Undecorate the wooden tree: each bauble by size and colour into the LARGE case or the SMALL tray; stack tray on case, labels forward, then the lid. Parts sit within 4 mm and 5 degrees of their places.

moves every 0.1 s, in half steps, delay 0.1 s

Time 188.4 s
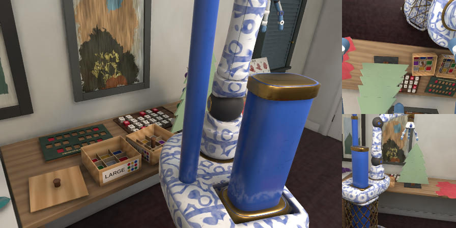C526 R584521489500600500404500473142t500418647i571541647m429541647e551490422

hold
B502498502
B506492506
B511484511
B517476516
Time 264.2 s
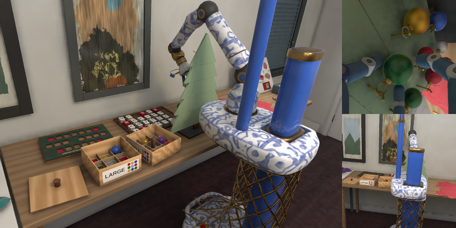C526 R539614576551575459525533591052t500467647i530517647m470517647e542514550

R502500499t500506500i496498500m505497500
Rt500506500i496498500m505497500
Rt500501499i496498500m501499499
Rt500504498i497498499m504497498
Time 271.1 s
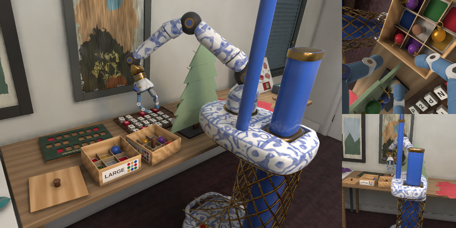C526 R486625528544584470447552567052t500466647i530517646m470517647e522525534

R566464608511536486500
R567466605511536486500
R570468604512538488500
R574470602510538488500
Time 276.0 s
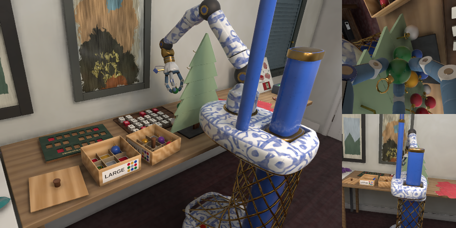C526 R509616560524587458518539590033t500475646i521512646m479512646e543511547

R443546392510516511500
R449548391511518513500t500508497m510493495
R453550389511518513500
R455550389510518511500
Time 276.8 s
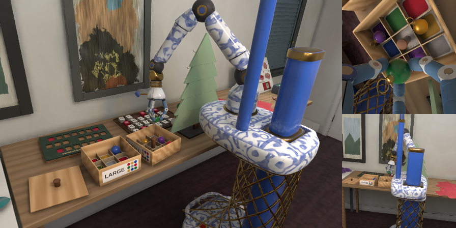C526 R487637513503594467532530590032t500475646i521512646m480512646e533511528

R463544424502500504500
R472538451502496504500
R484522477
Rt500507497i491495496m508494496
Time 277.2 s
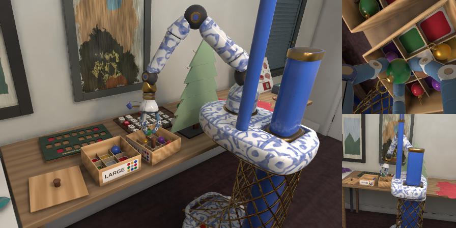C526 R480645499502595469530529591032t500475646i521512646m480512646e525518520

Rt500505498i493496497m506495497
R501498502500500500500
Rt500506498
hold
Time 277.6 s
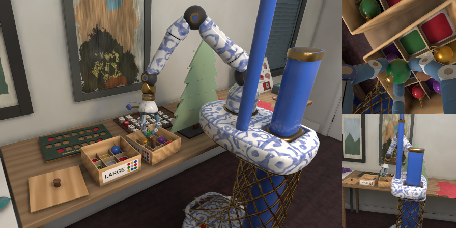C526 R480646498502595469530529591033t500475646i521512646m479511646e525518519

R499506503
R498532501
R497558499
R497574499
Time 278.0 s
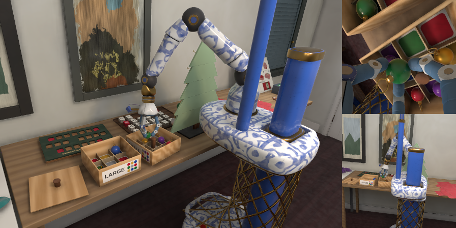C526 R480650499502595469530529591033t500475646i521512646m479511646e523520520

R500572500
R500556500t500508498i492495497m509495497
R500538500t500509497i491495496m510494496
R500518500t500508497i492495496m508495496
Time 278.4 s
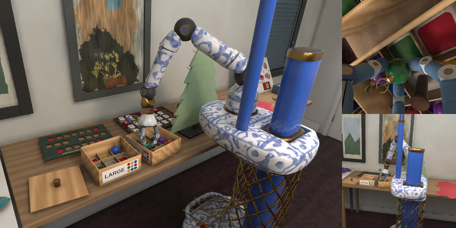C526 R479664498502595469530529591033t500475646i521512646m479512646e516531522

Rt500506498i494496497m507495497
hold
hold
R500502500t500503499i497498499m503498499
R500504500t500501500i499500500m501500500
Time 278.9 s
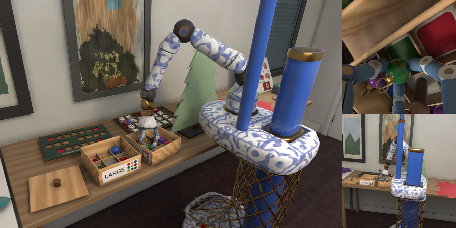C526 R479665498501595469530529591033t500475646i521512646m479512646e515533522

R500504500t500499500i501501500m499501500
Rt500499500i501501500m498501500
Rt500498499i502501499m498502500
Ri502501500m497502501
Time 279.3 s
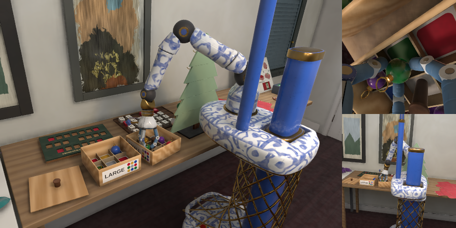C526 R479665498501595469530529591036t500473647i522513646m479512646e515533522

R502492499t500498500m497503501
R502478499t500498500
R500456500t500499500i501501500m497502500
R502436508i501501500
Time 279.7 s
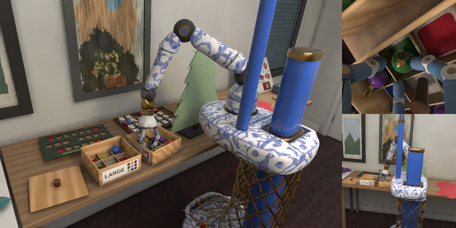C526 R479664498501595469530529591040t500471646i524513646m476514647e516531522

R514430538495500494500
R527434574488500490500
R534446597489494486500
R536456607493488481500
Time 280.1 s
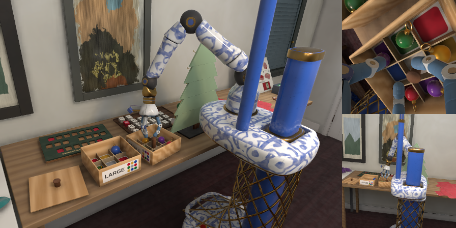C526 R482650506504594466531531590043t500471646i525514646m474515646e523522526

R534464608497482479500
R536468607499476476500
R538468606501474475500
R542466604502474472500
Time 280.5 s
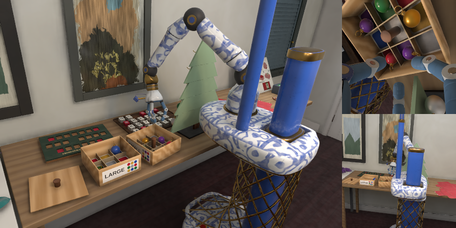C526 R490642528521591464524531592043t500471646i525514646m474515646e525521534

R549466601501478470500
R555464596500482469500
R562462583500492469500
R566464568500502469500
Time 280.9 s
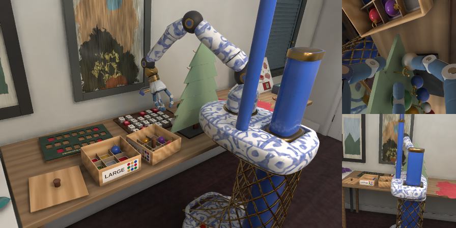C526 R500634549543585470515526595043t500471646i525514646m474515646e525525540

R560474546501510475500
R548484526500514482500
R527492509
R510496502
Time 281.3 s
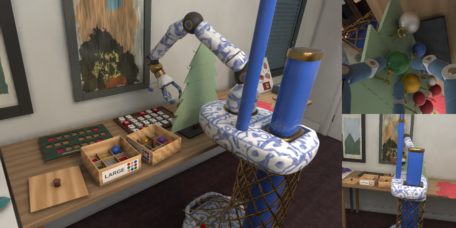C526 R513628560555576467525523594043t500471646i525514646m474515646e526526544

hold
hold
R511514495t500496500i504502500m497502500
R522528490t500493500i506504500m495503500
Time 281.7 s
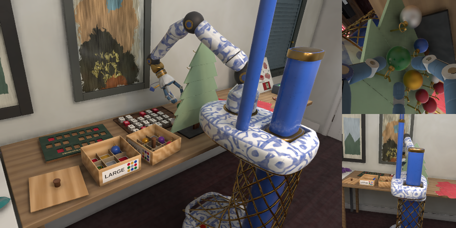C526 R514628560556576466526523594043t500471646i525514646m474515646e526525544

R525532488m495503500
R521528488
R512516492
hold
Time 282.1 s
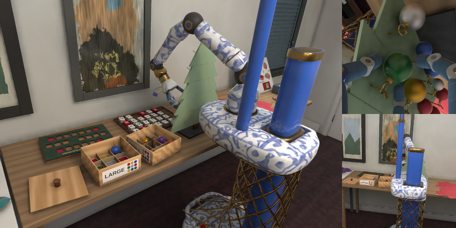C526 R519634558556575466526523594056t500464646i531518646m469518646e526526544

hold
hold
R502502499t500504500i496498500m504498500
R504504498
Ri496498500m504498500
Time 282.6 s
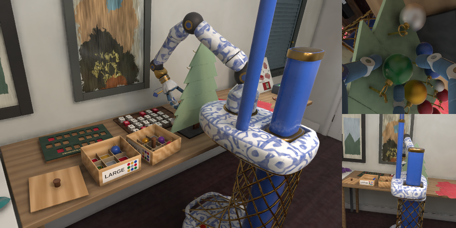C526 R519634557556576466526523594053t500466646i529517646m470517646e526526544

Rt500504500i497497500m504498500
R500500500i497497500m504498500
Rt500504500i497498500m504498500
Rt500499500i501500500m501499500
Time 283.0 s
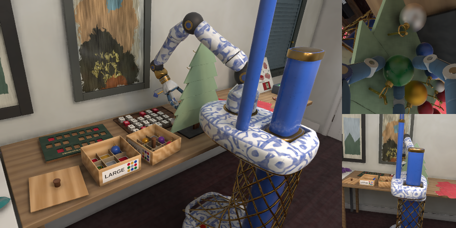C526 R519635557556576466526523594044t500469646i526515646m474515647e526526544

Rt500502500i496498499m504498499
R497496504t500506498i492495497m508495497
R493490508t500509497i489494496m511494496
R485484519
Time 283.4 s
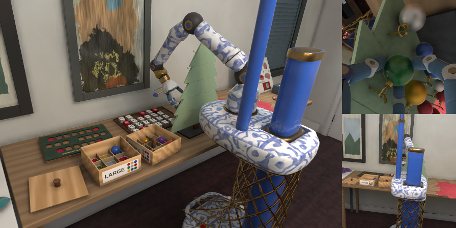C526 R519634558556576466526523594042t500470646i525514646m475514646e526526544

R472482520
R451492490501498506500
R430502452504494513500m510494496
R417508420506492517500
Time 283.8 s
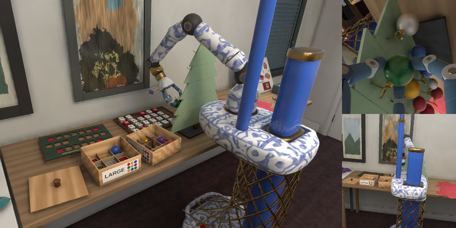C526 R511632558554577467524523594042t500471646i525514646m476514646e525527544

R413512407504492518500
R412514401505492520500
R413516398505492520500
R412514396504494518500
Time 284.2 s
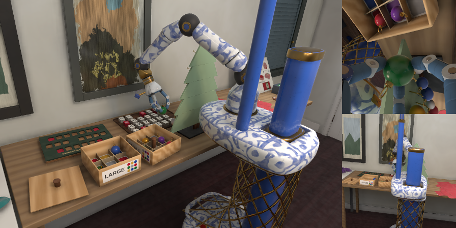C526 R492635538546585474515521596042t500471646i525514646m476514646e521527534

R413514398503494516500
R415516399504494518500
R416516396504496518500
R417514398503498521500
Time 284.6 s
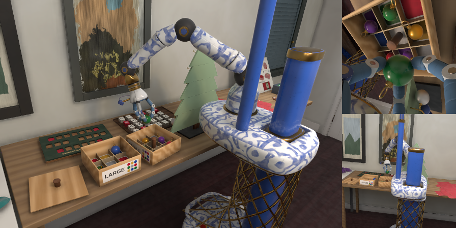C526 R474638516536591479508520598042t500471646i525514646m476514646e516531523

R416514396504498522500
R418514395503498525500
R418516395501498526500
R419516397502498528500
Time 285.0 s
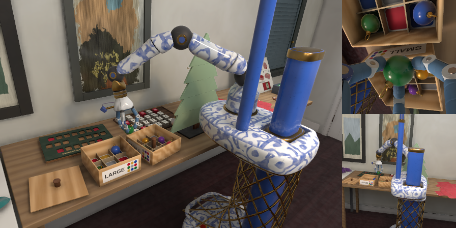C526 R456641494522596482504518598042t500471646i525514646m476514646e512538511

R419516397503498530500
R423514400503500530500
R429512408501500530500
R444510425501498526500
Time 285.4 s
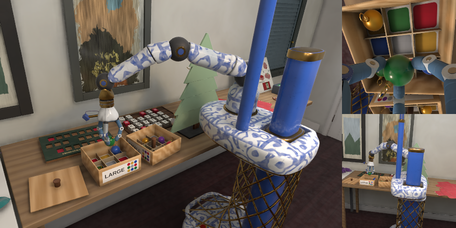C526 R439645473504599484500516599042t500471646i525514646m476514646e509547499

R459508447502498521500
R476504474
R492502493
R498500501
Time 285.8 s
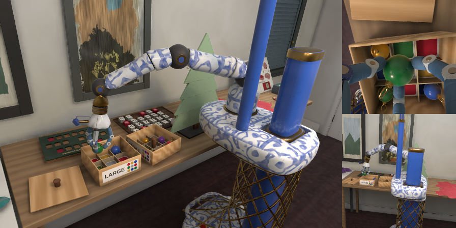C526 R431646463492599485497515599042t500471646i525514646m476514646e509553492

hold
hold
R501530502
R499562503
R499576503
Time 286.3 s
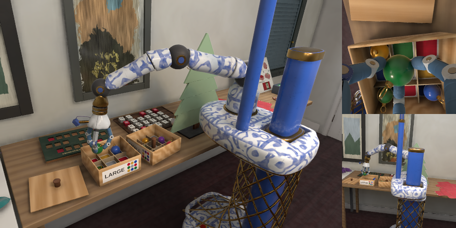C526 R431649463492598485497515599042t500471646i525514646m476514646e509555492

R499572503501500502500
R500556500
R500538500
R500518500
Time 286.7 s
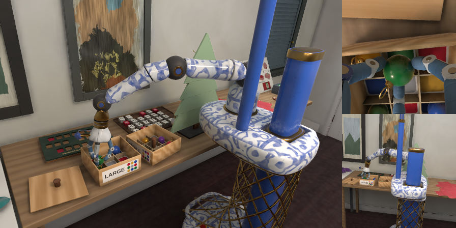C526 R431663464492599485497515599042t500471646i525514646m476514646e507566491

Ri491493496m509493496
hold
hold
R500502500t500506498i493496497m507495497
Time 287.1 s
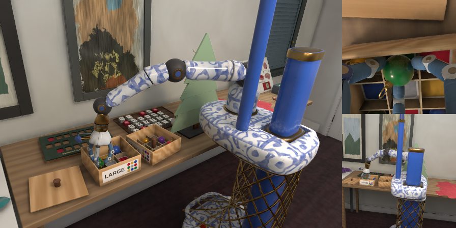C526 R431666464491598485497515599042t500470646i525514646m476514646e507567491

R500504500t500502499i498499499m502499499
Rt500499500i500501500m500501500
Rt500499500i501501500m499501500
Rt500498500i502501500m498501500
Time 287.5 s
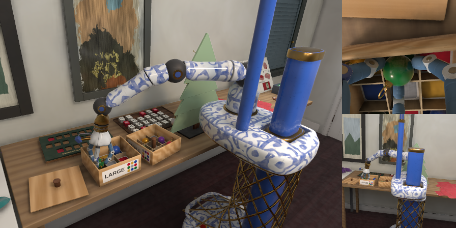C526 R431666464491598485497515599044t500469646i526514646m475514646e507568491

Rt500498500i502501500m498501500
R501490502m498501500
R501476502t500501500
R503452501t500501500i501501500m497502500
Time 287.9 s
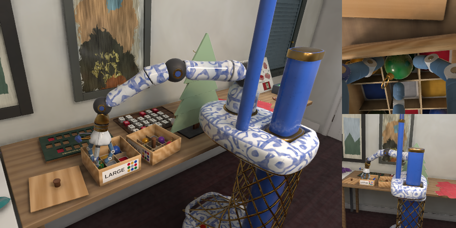C526 R431665464491598485497515599048t500467646i528515646m473515646e507567491

R509436509503498496500t500499500
R533440540508492489500
R559456571514488482500i501501501
R573468591516488479500
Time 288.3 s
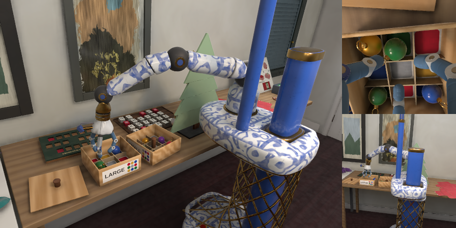C526 R436654469496599488494511599051t500466646i529516646m471517646e508556492

R574474598515490477500
R573478600515492477500
R572480603515496475500
R572482603513500476500
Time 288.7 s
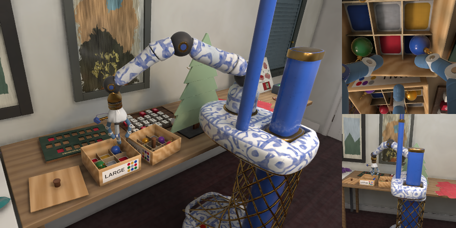C526 R452648490511599500488502599052t500466646i529517647m470517646e511542498

R571482606511502477500
R571482606507504479500
R572482607506508479500
R570482608504510480500
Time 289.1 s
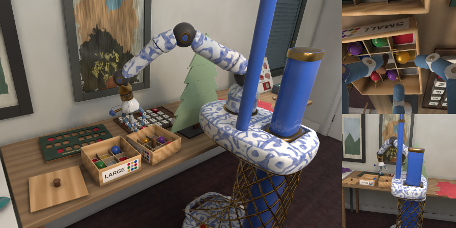C526 R467644512526596505489498599052t500466646i529517647m470517646e514534505

R570482608502512481500
R570480608500516482500
R574478606497518484500
R574476602493518486500
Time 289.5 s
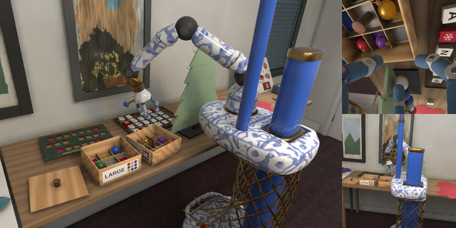C526 R482640535538592503499498600052t500466646i529517647m470517646e517529515

R577476600489518486500
R578474598485518487500
R584474595482516486500
R588472591478516486500
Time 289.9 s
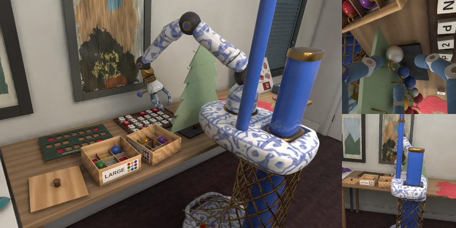C526 R498635555546588489512507599052t500466646i529517647m470517646e521525530

R591470583474514488500
R591472569471512492500
R589476555472510493500
R576486532477506493500
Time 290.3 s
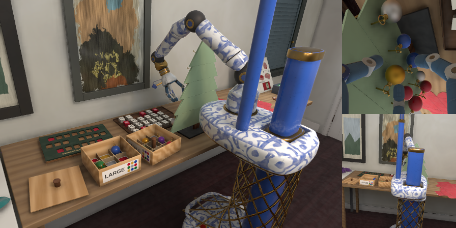C526 R518629571550580467523524594052t500466646i529517647m470517646e528524546

R558496514484502494500
R532500502492500497500
hold
hold
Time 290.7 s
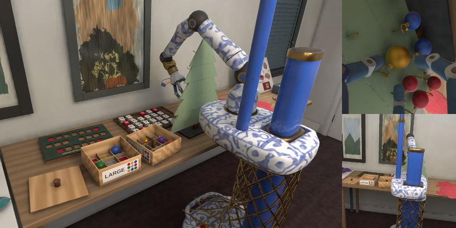C526 R528627574551576459525533591052t500466646i529517647m470517646e532524553

hold
R510514493t500498501i502501500m498501501
R519528484
R521534479
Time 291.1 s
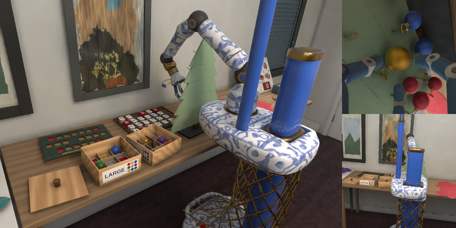C526 R529629573551575459525533591054t500465647i530517647m470517646e532524553

R518528482t500499500
R511516490
hold
hold
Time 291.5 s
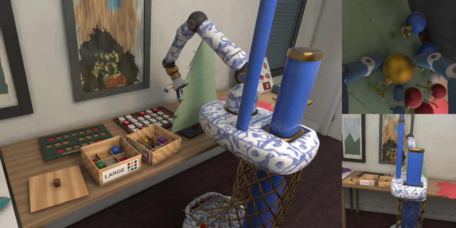C526 R532634570551575459525533591056t500464647i531518647m469518647e532525553

hold
R502502499t500506500i495497500m505497500
R503504496
Ri495497500m505497500
Rt500506500i495497500m505497500
Rt500506500i495497500m505497500
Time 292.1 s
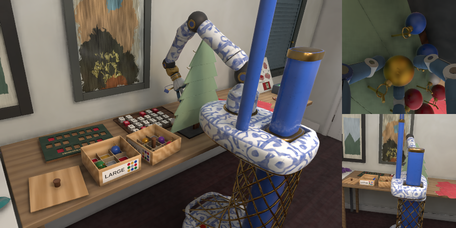C526 R532635569551575459525533591046t500469647i527515647m473515647e531525553

Rt500501499i498499499m502499499
Rt500504498i494497497m506497497
Rt500507497i490494496m511494496
R497496504t500510497i488493495m513493495
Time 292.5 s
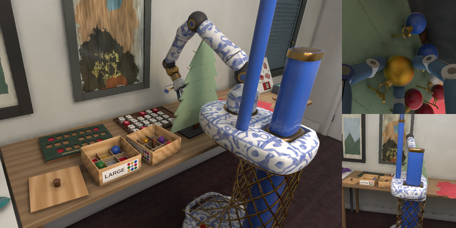C526 R532635569551575459525533591043t500471647i526515647m474515647e531525553

R495490507
R487486515
R476484518
R453490503501496502500
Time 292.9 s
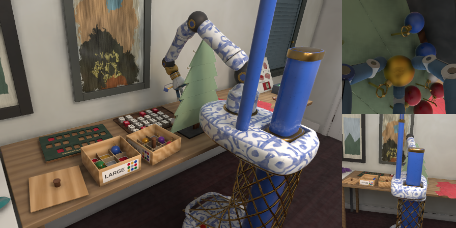C526 R531633571551576459525533591042t500472647i525514646m475514647e532525553

R430500479503490505500
R414508451504484509500
R406512430508480512500
R404512417510478515500
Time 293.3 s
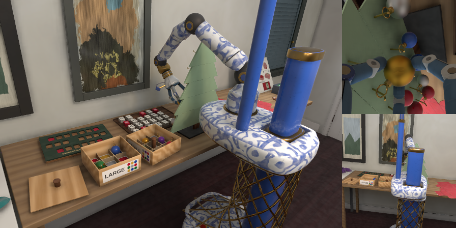C526 R517633567551578463518532593042t500472647i525514646m475514647e527527549

R408512416508478516500
R410512415509476518500
R409514413510474520500
R413512411510476520500
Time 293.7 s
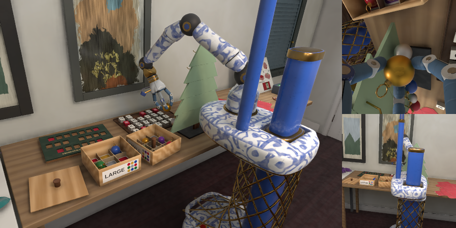C526 R497636550547585477498527596041t500472647i525514646m475514647e522527537

R415512412508476521500
R414512410508474521500
R415512408509474522500
R416512410507474523500
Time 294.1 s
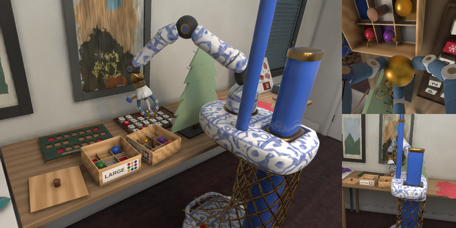C526 R479639531537592491477519596041t500472647i525514646m475514647e517529524

R419512410507476523500
R419514410507476523500
R419514410505476524500
R417514411505476524500
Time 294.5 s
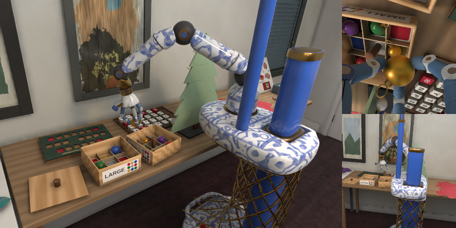C526 R461642512523597502458508590041t500472647i525514646m475514647e514534511

R418514413503478525500
R422514418503480525500
R428512426502482523500i488494496m511493496
R441510442500486518500
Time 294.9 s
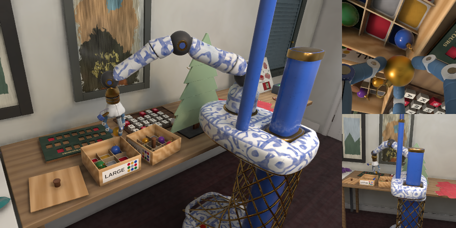C526 R443645493505600507443497582041t500472647i525514646m475514647e511543500

R456510459500490513500
R477506480500494509500
hold
R499498503
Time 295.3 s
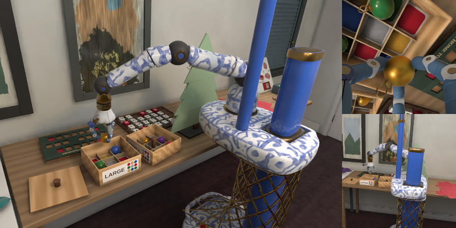C526 R433647484495600507437491577041t500472647i525514646m475514647e509551495

hold
R500500500
R500506500
R500530500
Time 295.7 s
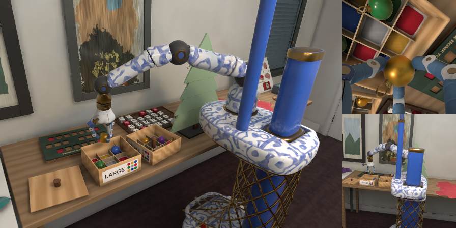C526 R433647484495600507437491577041t500472647i525515646m475514647e509550495

R500558500
R500574500
R499572498
R500556500
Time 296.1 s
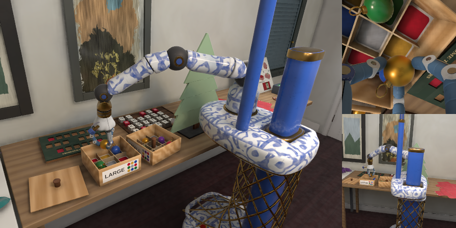C526 R433657484495600507437491577041t500472647i525515646m475514647e507558495

R500538500
R500518500
hold
hold
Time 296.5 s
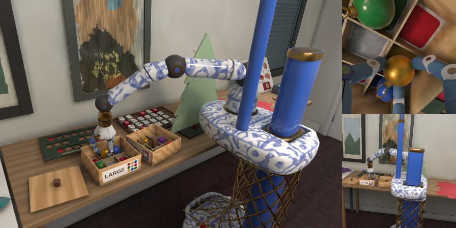C526 R433666484495600507437491578041t500472647i525515646m475514647e506565494

hold
hold
R500502500t500507498i492495497m509495497
R500504500t500502499i497498499m503498499
Rt500499500i501500500m499500500
